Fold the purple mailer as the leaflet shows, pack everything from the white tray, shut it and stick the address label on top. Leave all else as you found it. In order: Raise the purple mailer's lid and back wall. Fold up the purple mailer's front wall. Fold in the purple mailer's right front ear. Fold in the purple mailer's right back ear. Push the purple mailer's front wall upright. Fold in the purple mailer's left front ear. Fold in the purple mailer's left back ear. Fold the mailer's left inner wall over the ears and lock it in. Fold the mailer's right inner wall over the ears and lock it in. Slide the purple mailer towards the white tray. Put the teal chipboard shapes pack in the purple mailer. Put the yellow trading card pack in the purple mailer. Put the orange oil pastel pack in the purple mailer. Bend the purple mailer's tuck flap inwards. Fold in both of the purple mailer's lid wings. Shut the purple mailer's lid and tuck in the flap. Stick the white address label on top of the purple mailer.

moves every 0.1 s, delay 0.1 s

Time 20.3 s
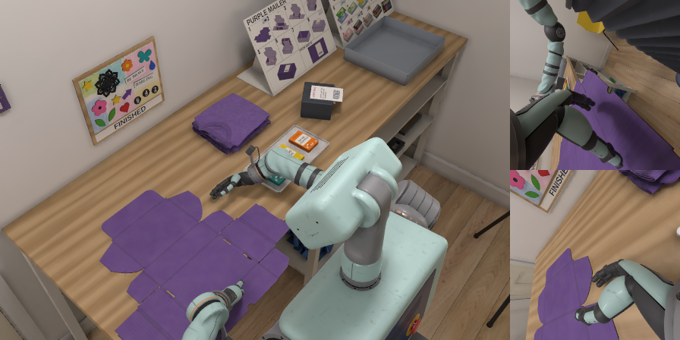C547 R481782487429510431455570556051t513507604i518571605m503572605e582757459 L491790402474593528434504425081t513510603i518411604m503411605e467762304

L500513499
L500513499
L500512500
L500507500
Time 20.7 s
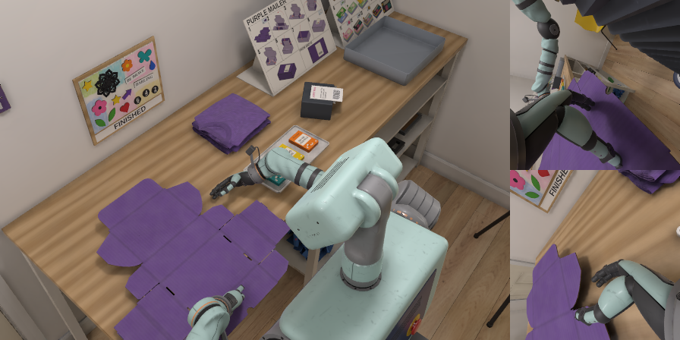C547 R481782487429510431455570556051t513507604i518571605m503572605e582757459 L491796402474593527434504425081t512511603i518411604m503411605e469763303

L500502499
hold
Lt502500500
R499498498
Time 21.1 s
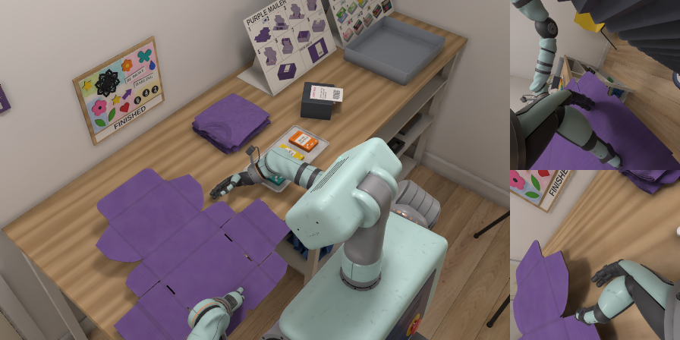C547 R481782487429510431455570556051t513507604i518571605m503572605e582757459 L490796402474593527434504425081t512511603i518411604m503411605e469763303

R492498489
R484498479500501501500
R480498474
R479498474 Lt502499500
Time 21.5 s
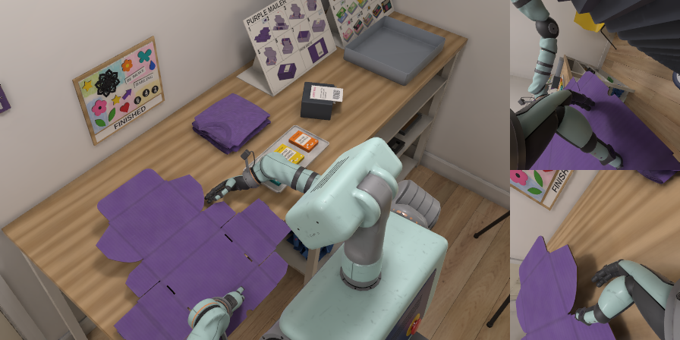C547 R475782480428510431455569557051t513507604i518571605m503572605e580759456 L490797402474593527434503425081t513511603i518411604m503411605e469763303

R480498474
R482498476 L501497500502500501500t501498500
R489498485 L500489505506501505500t501498501
R497497495501500501500 L498481512511501510500
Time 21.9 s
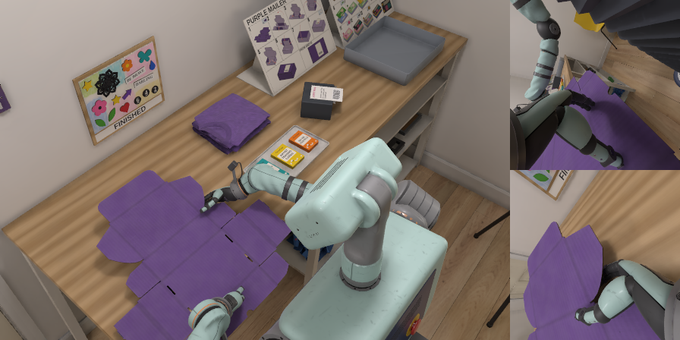C547 R467782471428510431455569557051t513507604i518571605m503572605e576761454 L490795403471591531433504426081t514511603i518411604m503411605e470763303

R501497499 L494482519513501512500t501498500
L490489522513501513500t499500500
R501497499501500501500 L487495524514501513500
R501497499 L485497525514502513500t498502500
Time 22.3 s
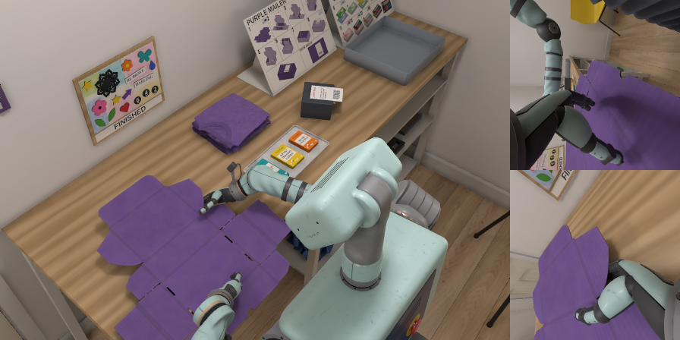C547 R467781471428510432454568558051t513507604i518571605m503572605e577761453 L485789413456576548431506428081t514510603i518411604m503411605e472766306

R501497499 L485497526513502513500
R501497499501500501500i500500501 L486499524513501512500
L491504515508500508500
L495509506503500503500
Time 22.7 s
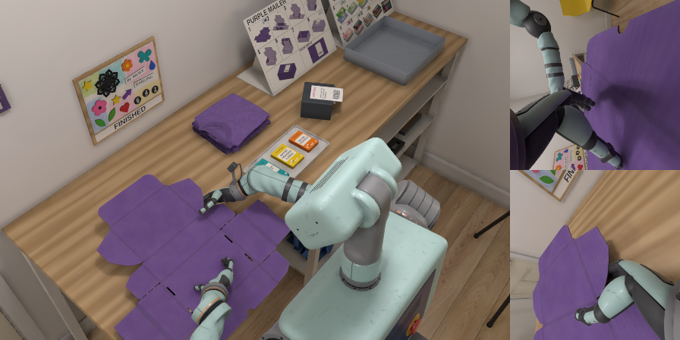C547 R467781471428509432454567558052t513507604i518572606m503572605e577761453 L479789423446559560429506430081t512511603i518411604m503411605e474767310

L498511502
R502497498501500501500 L498511501t503498501
R505490495505500505500i501499500 L498509500i501500500
R510482491509500511500 Lt507496502
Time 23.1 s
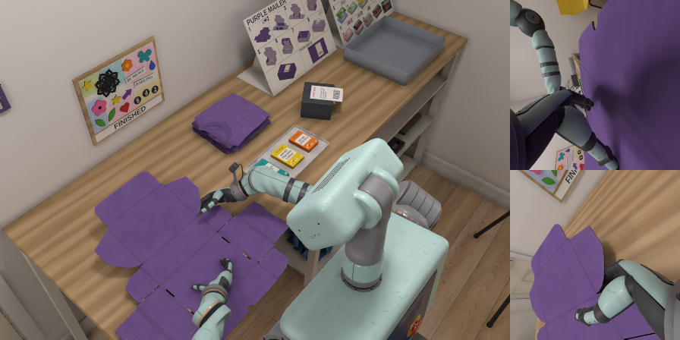C547 R469779470427509432452563560053t513507604i517575606m503572605e579762452 L479792423445558561429506430081t506513602i515411604m503411605e474767310

R513479488511500514500i501496499 Lt509496502
R515480486512500514500i500494499 Lt511495502
R517483484512500514500 Lt512495503
R519487483512500514500i500493500 Lt513494503i504501501
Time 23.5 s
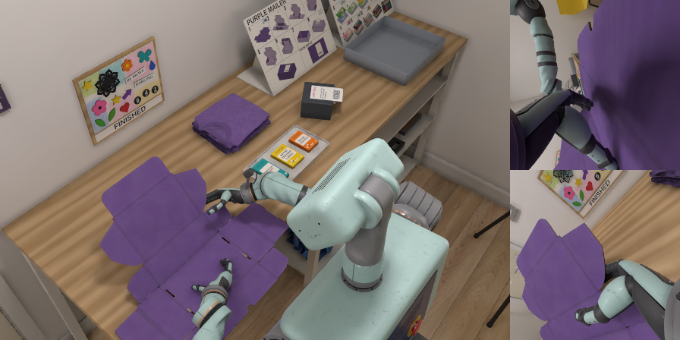C547 R475771464425506434441541570053t513507604i518574605m503572605e588767445 L479792423445558560429506430081t507513602i515410603m503411605e474768310

R520490482512500514500m500499500 Lt514494503i505501500
R521492482511500514500e518512472 Lt515493503
R521495481511499513500i500495500e516511469 Lt515493503i505503501
R522498480511499513500 L499504500t515493503i505507503
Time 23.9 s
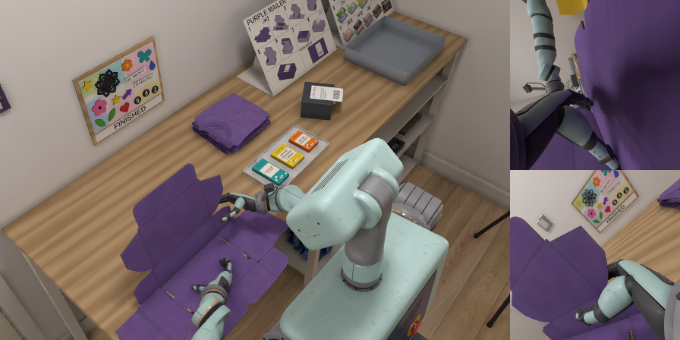C547 R484768456425503434435515575051t513507604i518570605m503572605e597772434 L478792424445558561429506430081t510512602i516410603m503411605e474767310

R523501479510500512500 Li505509503
R523504479509500510500i500498501 Lt515492503i505509503
R522508480509499507500m500498500 Li505510503
R521511481510499506500i500500501e514502474 Lt515491503i505510503
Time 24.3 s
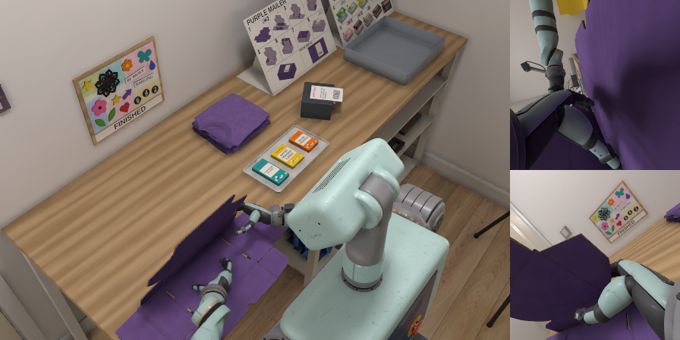C547 R494770448424501435435495576051t513507604i518568606m503573605e603775419 L478792424446558561428506430081t511512602i517411604m503411605e474767310

R520514481509499503500i500501500e517500481 Li504512503
R518515483507499500500i500502500m500496500e516499484 Lt516490503i504512503
R511510490504499500500i500503499e509499490 Li504513503
Li504514503
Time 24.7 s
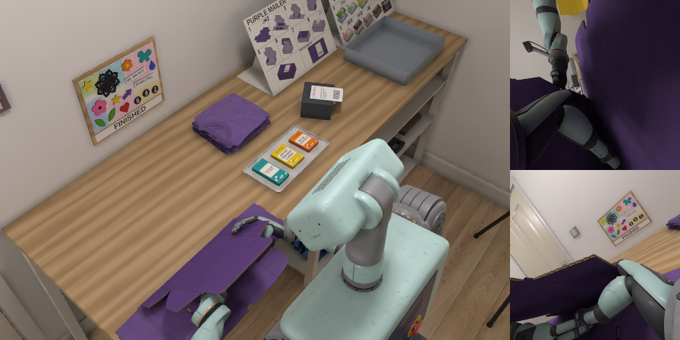C547 R502776441425505435435485574053t513507604i518570606m504575606e609775412 L478792424446558561428506430081t511512602i517412604m503411605e474767310

Rm500493499 Lt516489502i504514503
Ri500501500m500492499 Lt516489502i504514503
R498498501499500499500m499491499 Lt517488502
R487491510495499498500m499490499
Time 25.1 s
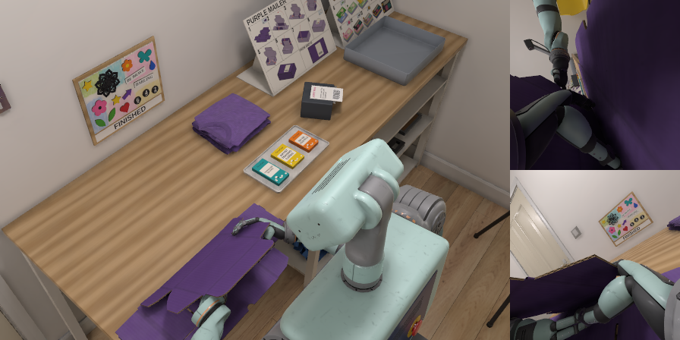C547 R501776441425505434434485574053t513507604i518572605m504574605e609775412 L478792424445558561429506430081t511512602i517414605m503411605e474767310

R475484519490498496500 Lt518488502
R469482525488499493500
R468484527489500491500
R470490526489500489500m499500500 Lt517487503
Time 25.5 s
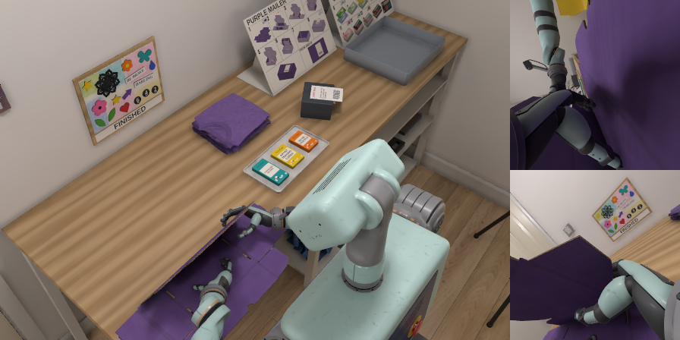C547 R490769451427501432432502573049t513507604i518572605m503566605e603773431 L478792424446557561428506431081t512512602i517415605m503411605e473767310

R472495524488501487500m500501500e481485543
R474499522488501486500m500502500
R480500523489501486500m500503500 Lt518487502
R499500530493501490500m500504500 Lt518487502
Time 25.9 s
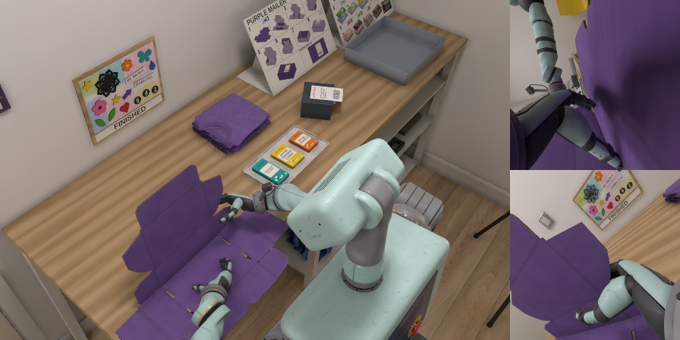C547 R479769460427504432435528571050t513507604i518572605m503568605e594766447 L478792424445557561428506430081t512512603i517415605m503411605e474767310

R518500537497500495500 Li505512502
R529500541499500498500 Lt519486503
R532500538 L499506500
R532499517507499502500 L499498500
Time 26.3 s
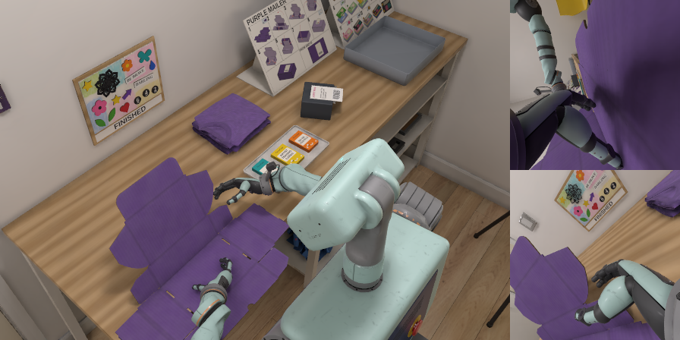C547 R490770477427505432437533570051t513507604i518572605m503571605e600761454 L478792424445557561428506430081t513511603i518415605m503411605e473767310

R531499494514497505500 L498490500498499497500
R532498484517496507500 L498490500496499495500
R533497482518496507500 L498495500495499493500t509492501i498494500
R533498482517496507500 L499498500494499492500t504497500i496488498
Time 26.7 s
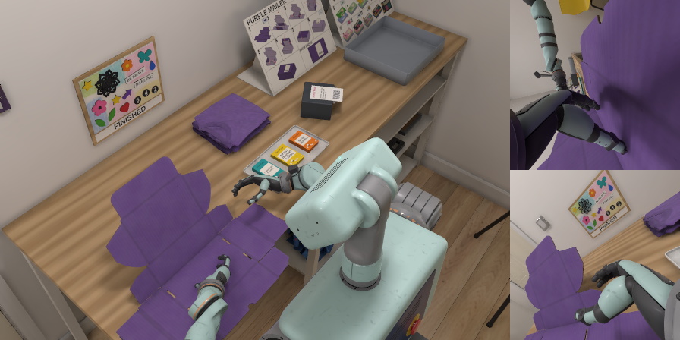C547 R504770473429516431432511572052t513507604i518572605m503571605e612764445 L477789424448564557429506429072t525502606i522425607m503411605e470765312

R533499482517496507500 L499499500493499492500t501499500i496486497e492495509
R532499483517496507500 L498499501493499492500t500502499
R531499483517495506500 L497499501493500493500t499504499
R528500480517495506500 L497499501493500493500t497506499
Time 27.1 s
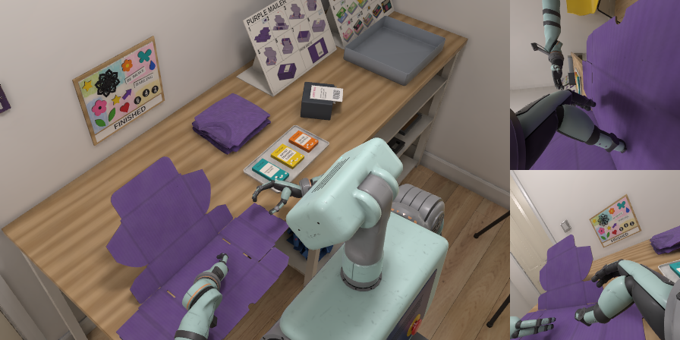C547 R518770466431527432428485568052t513507604i518572605m503571605e621766434 L477789425455575549431506428079t525502605i518412605m503411605e465762317

R524502478517496507500e508507469 L497499501494499493500t494507499
R518504476517496507500 L498498501494499493500t490506499
R514506473517495507500 L498498500493500493500t491504499
R512507472517495507500 L497498501493500493500
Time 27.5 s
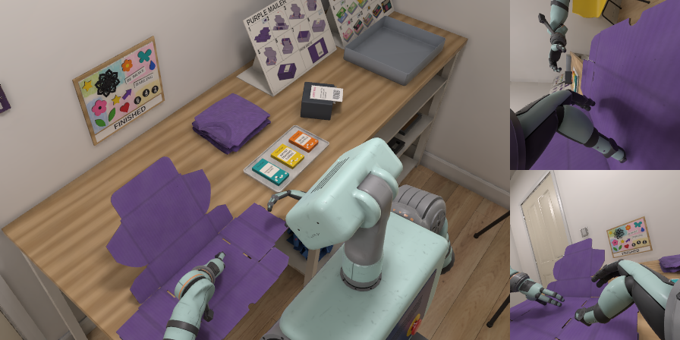C547 R527773456432537437427461556052t513507604i518572605m503571605e625768420 L476789425464584541432506427081t516509604i518411604m503411605e461759321

R512507473517496507500 L497498501494499493500
R512506473517496506500 L497498501494499493500
R512507472517495506500 L497498501493499493500t499500500
R513507472517495506500 L497498501493500494500
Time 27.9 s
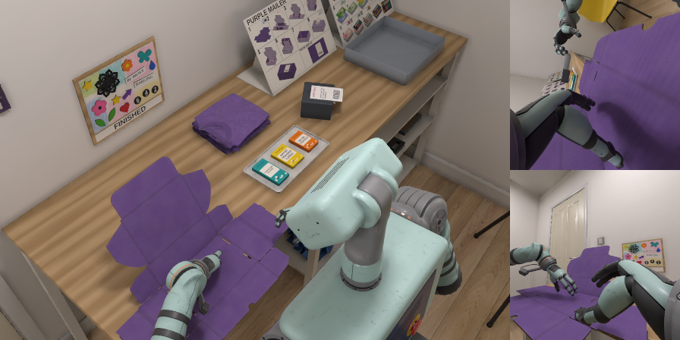C547 R532776445431546444429441539052t513507604i518572605m503571605e626769407 L475789426472591531433506426081t513511603i518411604m503411605e457755325

R512507473517496506500 L498499501493500494500
R508508472517496507500 L498499501493499493500
R503509471516495507500e504496484 L498498501494499493500
R491512469516495506500e504496493 L497498501494500493500
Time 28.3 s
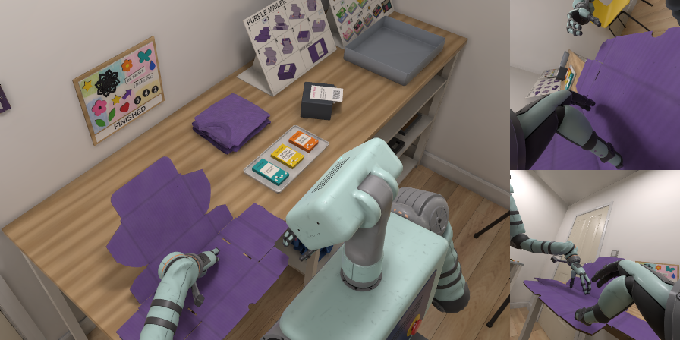C547 R536781433429552453434427517052t513507604i518572605m503571605e627768396 L474789426482596522435505425081t513511603i518411604m503411605e455751329

R480515468517496506500e498500495 L497499501493500493500
R476516468518496506500e495502498 L497499501493499494500
R475516468518496506500e496503503 L498499501494499494500
R475516467517496506500e496503507 L498498502494500493500
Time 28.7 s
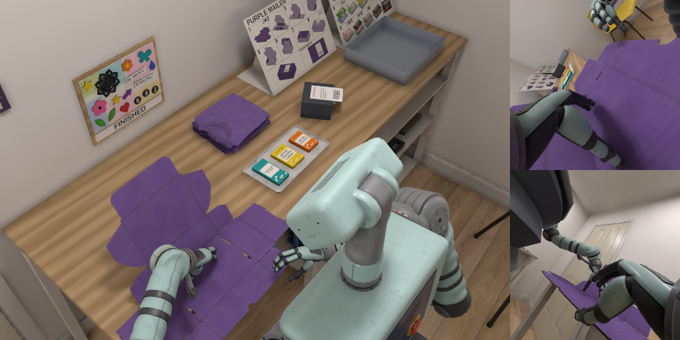C547 R525788419426557463442419493052t513507604i518572605m503571605e626768395 L473789427492599512435504424081t513511603i518411604m503411605e453748333

R477515469516496506500e493504504 L498500501494500493500
R487509481510498503500 L499503500496499496500
L500508500
R500499499 L501510499
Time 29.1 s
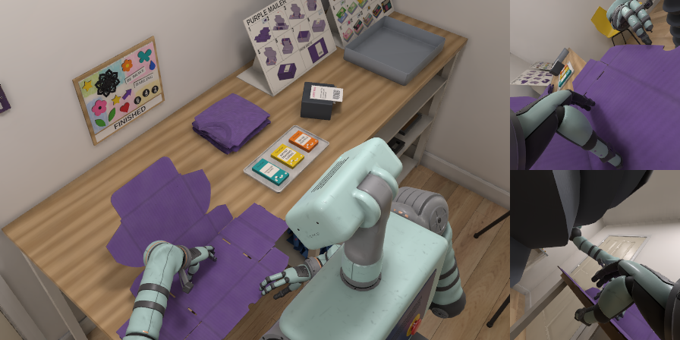C547 R519793411424558470446418479052t513507604i518572605m503571605e624769395 L472791427498600506436503423081t513511603i518411604m503411605e453747336

R501499500500499500500 L501509499
L500508499
Lt501498501m501499501
hold
